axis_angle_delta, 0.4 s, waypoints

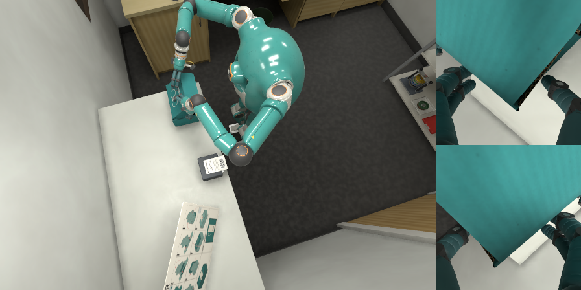R 462 -107 142, 39 38 -84, 34 79 52, 92, tips 0 -55 145, 12 55 147, -12 54 146. L 475 54 145, 35 -43 -83, -24 82 -52, 90, tips 0 54 146, 12 -52 147, -12 -53 146. Base. Camera 430 604 1145, -7 -28 -96, -96 29 -1

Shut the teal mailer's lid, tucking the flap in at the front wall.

right position: 1.7 -1.4 1.0; rotation: -0.05 0.75 0.66 0.8; gripper: 8.6; thumb: 0.0 0.0 0.1; index: 0.0 0.1 0.0; middle: 0.0 -1.3 -0.4
left position: 0.9 1.3 2.2; rotation: 0.29 0.83 0.49 11.7; gripper: 7.4; thumb: 0.0 -1.0 -0.2; index: 0.0 1.1 -0.4; middle: 0.0 1.2 -0.4
base: 0.0 0.0 0.0
